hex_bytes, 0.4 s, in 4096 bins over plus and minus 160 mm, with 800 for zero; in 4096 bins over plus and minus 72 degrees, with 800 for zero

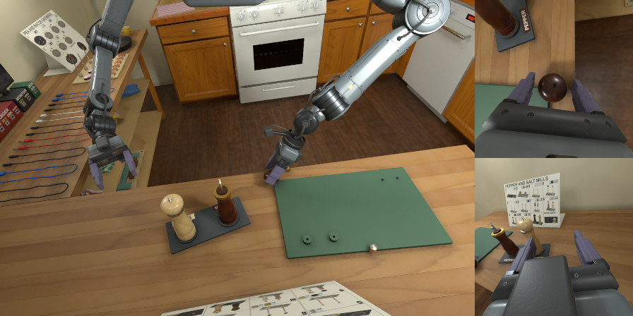R -383 499 450, 45 18 -87, -89 0 -46, 78. L 38 652 555, -54 82 -21, 6 28 96, 72. Base. Camera 686, -8 71 70, 99 11 0

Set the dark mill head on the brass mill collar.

8008008008008008002B97F27F9802800800800A84800800800
